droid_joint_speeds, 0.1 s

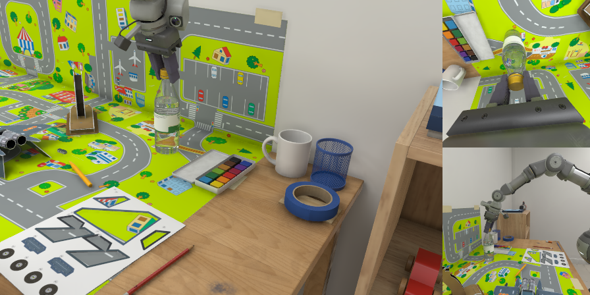R joints -8 56 -3 68 -1 35 7, 728 70 203, 36 0 -93, 0 100 0, 30. Torso joints 153. Camera -15 -534 483, 77 46 -44, 53 -84 6

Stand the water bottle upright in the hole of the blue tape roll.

[0.00, 0.00, 0.00, 0.00, 0.00, 0.00, 0.00, 1.00, 0.000]
